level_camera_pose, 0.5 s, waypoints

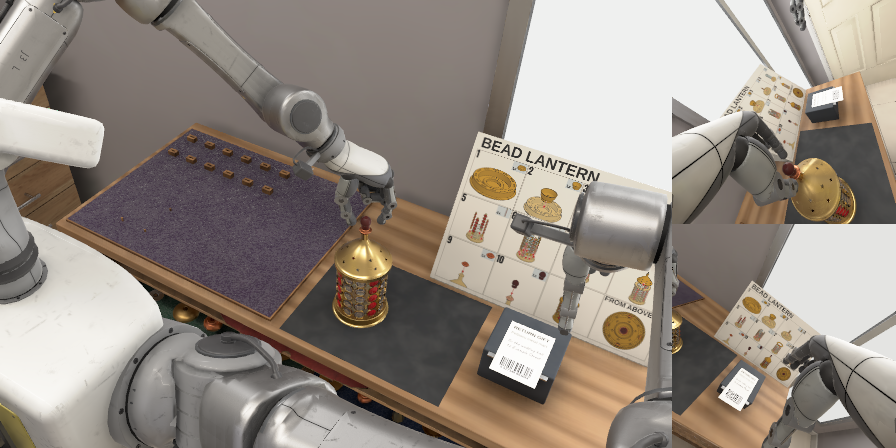R 318 618 567, 0 100 0, 50 1 86, 104, tips 9 -10 133, 25 112 135, 6 113 135, -11 113 131. L 63 714 817, 3 100 1, -100 3 -8, 19, tips 14 -25 134, 16 -76 136, 7 -47 75, -11 -45 66. Base. Camera 939, 1 67 75, 100 -2 0
R579654392500600500550501586104t500500500i500500500m500500500r500500500 L516679454503600501400503492019t500500500i500500500m500500500r500500500 B500500500

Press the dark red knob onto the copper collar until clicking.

R579654392500600500550500587104 L516674454503600501400503492019t500499500m500500504r500501505
